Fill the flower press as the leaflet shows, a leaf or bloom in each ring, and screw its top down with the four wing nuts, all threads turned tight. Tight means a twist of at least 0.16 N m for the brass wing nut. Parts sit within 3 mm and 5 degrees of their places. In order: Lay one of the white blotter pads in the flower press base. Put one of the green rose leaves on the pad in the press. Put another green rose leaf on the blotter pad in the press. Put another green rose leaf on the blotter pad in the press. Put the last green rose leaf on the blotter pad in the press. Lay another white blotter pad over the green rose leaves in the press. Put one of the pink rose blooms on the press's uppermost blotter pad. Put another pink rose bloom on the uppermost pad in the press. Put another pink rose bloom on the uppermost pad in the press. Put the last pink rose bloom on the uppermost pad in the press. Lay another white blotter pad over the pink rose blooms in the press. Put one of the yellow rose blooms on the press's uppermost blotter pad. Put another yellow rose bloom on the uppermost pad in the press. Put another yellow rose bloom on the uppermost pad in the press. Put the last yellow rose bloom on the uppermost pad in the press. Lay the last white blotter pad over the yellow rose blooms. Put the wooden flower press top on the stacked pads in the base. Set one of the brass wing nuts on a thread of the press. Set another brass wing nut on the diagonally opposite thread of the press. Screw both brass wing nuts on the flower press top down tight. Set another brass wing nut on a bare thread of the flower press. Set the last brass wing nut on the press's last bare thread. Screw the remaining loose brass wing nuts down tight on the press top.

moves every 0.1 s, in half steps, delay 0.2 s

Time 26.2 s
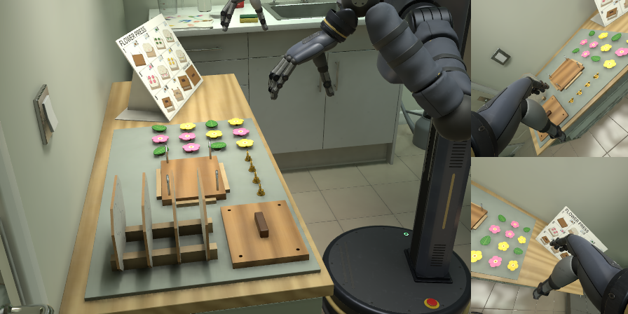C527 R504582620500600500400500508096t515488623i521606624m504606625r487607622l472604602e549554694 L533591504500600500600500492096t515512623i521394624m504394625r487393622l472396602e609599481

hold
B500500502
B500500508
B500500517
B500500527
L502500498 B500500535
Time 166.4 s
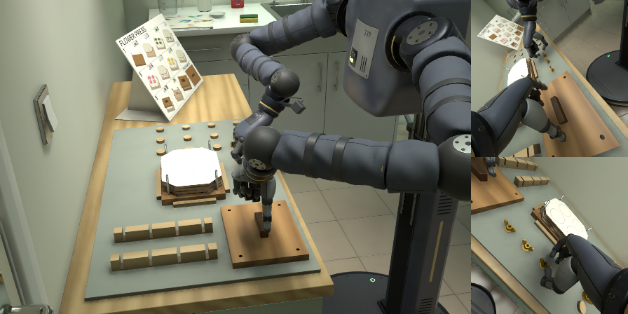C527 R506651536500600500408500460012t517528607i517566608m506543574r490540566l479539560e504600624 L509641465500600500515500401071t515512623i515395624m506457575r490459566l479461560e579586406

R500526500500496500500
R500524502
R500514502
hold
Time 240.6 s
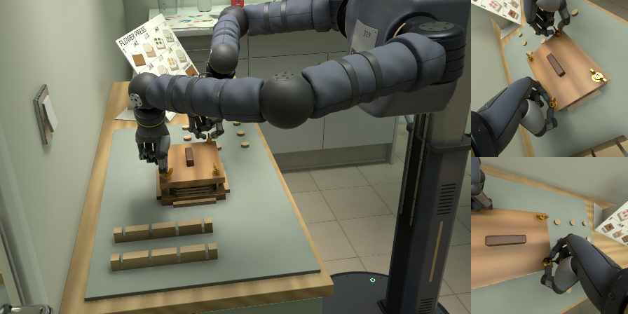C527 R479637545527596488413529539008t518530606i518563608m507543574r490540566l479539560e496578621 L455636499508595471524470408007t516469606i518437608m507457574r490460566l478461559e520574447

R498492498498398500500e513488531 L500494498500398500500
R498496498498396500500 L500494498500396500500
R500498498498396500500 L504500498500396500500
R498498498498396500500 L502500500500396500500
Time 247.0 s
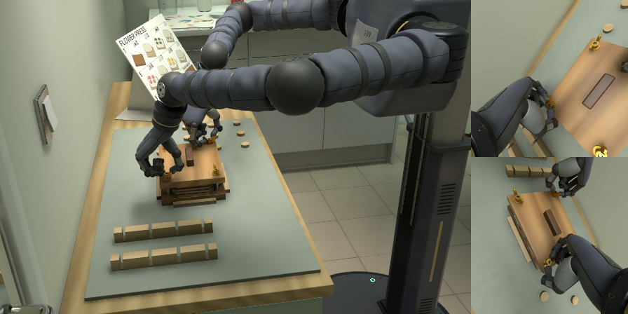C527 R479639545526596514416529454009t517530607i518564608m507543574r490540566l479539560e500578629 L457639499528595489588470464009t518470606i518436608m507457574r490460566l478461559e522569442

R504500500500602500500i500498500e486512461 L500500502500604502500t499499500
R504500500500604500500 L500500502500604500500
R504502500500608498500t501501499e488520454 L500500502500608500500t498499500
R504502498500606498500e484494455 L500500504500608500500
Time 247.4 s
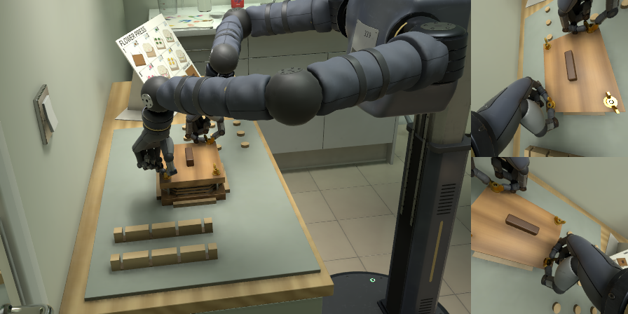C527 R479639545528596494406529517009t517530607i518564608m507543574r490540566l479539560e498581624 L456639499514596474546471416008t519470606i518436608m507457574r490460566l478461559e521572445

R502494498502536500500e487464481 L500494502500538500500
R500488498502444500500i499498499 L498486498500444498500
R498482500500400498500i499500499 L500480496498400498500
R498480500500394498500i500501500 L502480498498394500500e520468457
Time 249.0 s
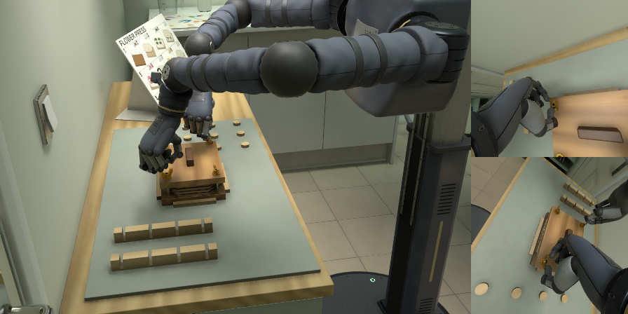C527 R478634545500595530500530405008t518530607i518563608m507543574r490540566l479539560e499574629 L457633499522596518574471560008t518469606i518437608m507457574r490460566l478461559e519561448

R504518498500384500500 L504518504500384500500
R502524498500446500500 L502524502500446498500
R498524500500540500500 L500524498500542498500
R496516504500598500500e514500539 L498516498500598500500e511492466
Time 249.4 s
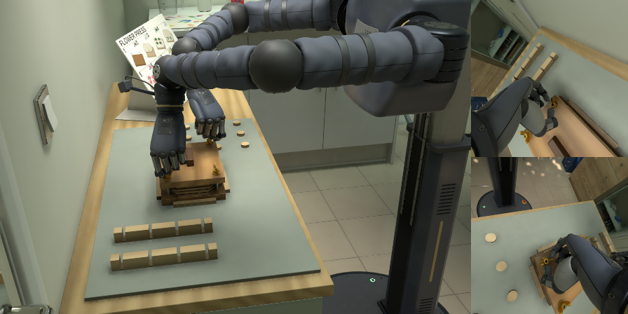C527 R478636544477596519573529438008t518530607i518563608m507543574r490540566l479539560e496577620 L457635500500596530501470596008t518469606i518437608m507457574r490460566l478461559e515564458

R496506502500614500500e516490543 L498506500500614502500e518484457
R496502502500614500500 L498502500500614502500
R498502502500610500500 L496502500500610500500
R498502504500606502500e509480524 L496502500500606500500e519500465
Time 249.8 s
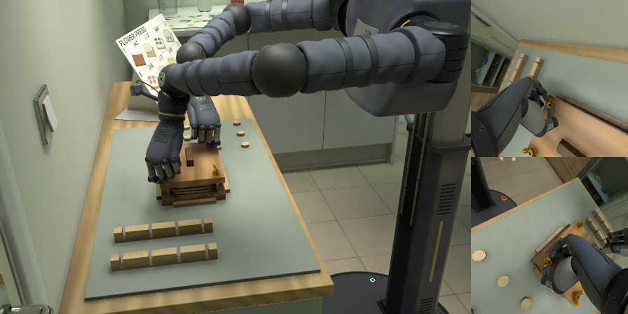C527 R478639545491596528530530409008t517530607i518564608m507543574r490540566l479539560e498577625 L457639500516596525551471581008t518469606i518436608m507457574r490460566l478461559e517563453

R500500504500602502500 L498500500502602500500t499500500
R500500504498602500500 L498498500502600500500
R500500502498602500500t500500499e498500496 L498500500500600500500e507512482
R502500502500600500500 L498500500500600500500
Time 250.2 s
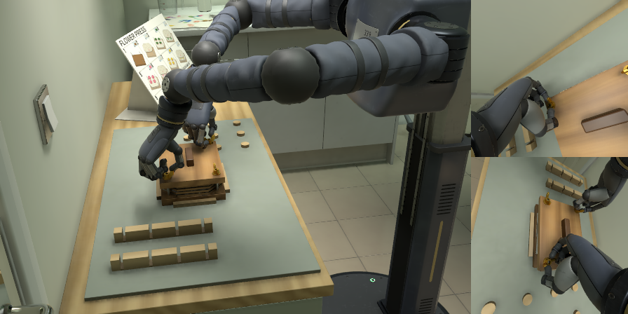C527 R478639545516596525447529420009t517530607i518564608m507543574r490540566l479539560e500575631 L457639499530595503595470509008t518470606i518436608m507457574r490460566l478461559e522565444

R502500502500600500500 L498500502502600500500t498500500
R502500502500602498500t501501500e489510472 L498500502502600500500
R504500502500602498500 L498500500502602500500
R504500500500604500500e486514459 L500500502502604500500
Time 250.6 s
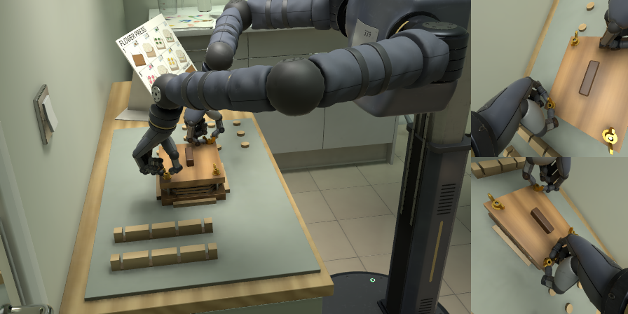C527 R479639545527596509409529471009t517530606i518564608m507543574r490540566l479539560e499576629 L456639499525595483580470448009t518470607i518436608m507457574r490460566l478461559e522568443

R504502500502606500500 L500500502500606500500
R504502498500610498500i500498499e486516451 L500500502500610500500t498499499
R502498498500578498500 L500498502502578498500
R500492498502490500500 L498490500500490498500e498490500
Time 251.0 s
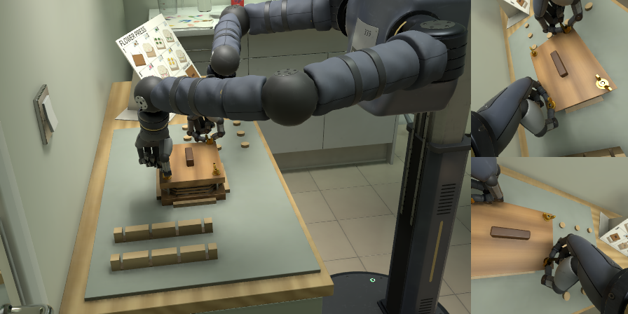C527 R479639545525596486415529545009t517530606i518564608m507543574r490540566l479539560e497579620 L456639499505596471519470406008t518470607i518437608m507457574r490460566l478461559e520574448

R498484498500416500500 L498482498498416498500e515474465
R498480500500394500500e514486547 L502478498500392500500e516468455
R500482500500394500500i500501500 L504482498500394500500t501500500e516464463
R498486500500396500500 L500486498500398500500e513466473
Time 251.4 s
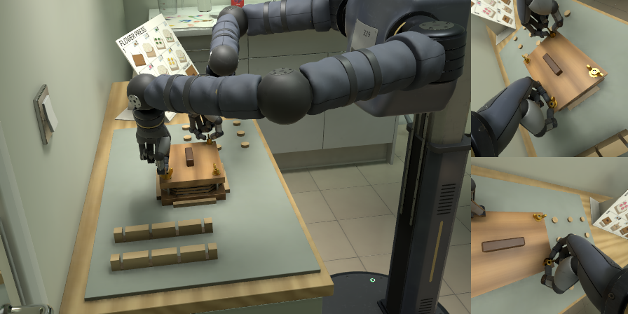C527 R479637544527596488412529538007t518531606i518563607m507543574r490540566l479539560e497577622 L455636499508595471527470408008t516469606i518437608m507457574r490460566l478461559e521571446

R496490500500398500500t500499500 L500490498502398500500e509464484
R498496498500400500500 L502494498502398500500
R500496498498400500500 L502496498500398500500
R500498498498398500500 L502500498500398498500
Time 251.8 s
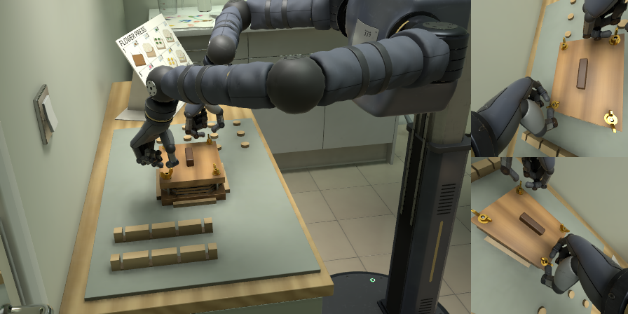C527 R479634545527596512411530464008t518531606i518564607m507543574r490540566l479539560e499574629 L456634499526596486584471454008t517469606i518437608m507457574r490460566l478461559e523563442

R498500498500396500500 L502500500500396500500e489480522
R498500498500394500500 L502500500498394500500
R500500496500392500500 L504500500498392500500e482488539
R502500496500390500500 L504500502500390500500
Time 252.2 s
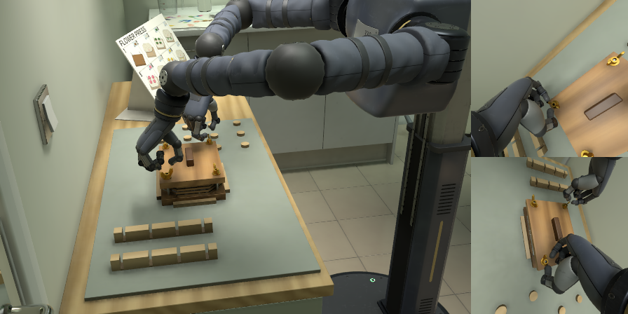C527 R478634545511595528463530412008t518530606i518564607m507543574r490540566l479539560e500575630 L457633499528596508592471527008t517469606i518437608m507457574r490460566l478461559e521559446

R504500498500388500500 L502498502500388500500e480498547
R504504498498386500500 L502504502500384498500
R502514500500384500500e484508455 L502514502500384498500
R502520500500398500500e486508457 L504520504500400498500
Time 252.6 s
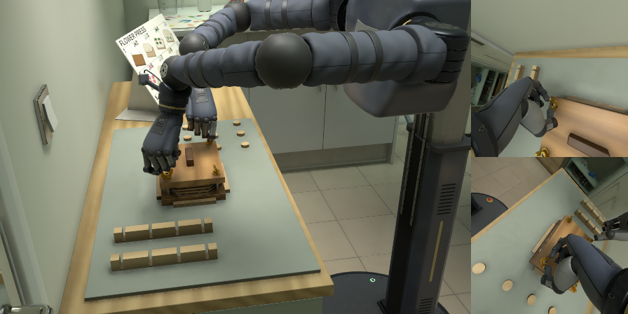C527 R478634544490595528532530410009t518530606i518564607m507543574r490540566l479539560e498576626 L457634500515596525550471581008t517469606i518437608m507457574r490460566l478461559e518559453

R500512498500442500500e493502476 L502512502498444500500
R500502500500482500500 L500504500500482500500
L502500500
hold
